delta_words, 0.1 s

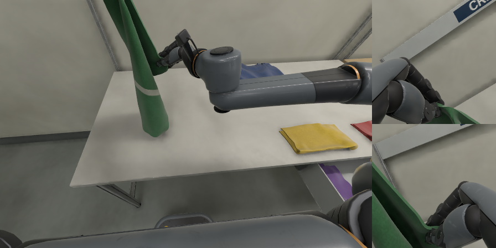R -77 216 413, -83 49 26, 19 -19 96, 0, tips 15 39 124, 24 50 125, 6 52 126, -13 48 121. L -154 28 405, 6 93 35, 11 35 -93, 0, tips 14 -42 123, 24 -50 125, 6 -52 125, -13 -47 121. Base. Head -5 52. Camera 1365, 0 79 61, 100 0 0

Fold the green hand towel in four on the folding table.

R right 0t508544475i498473486m500484491r500501500 L right 0 tipaway 0 open 1t508460476i498525487m500514493r500499500 B500500500
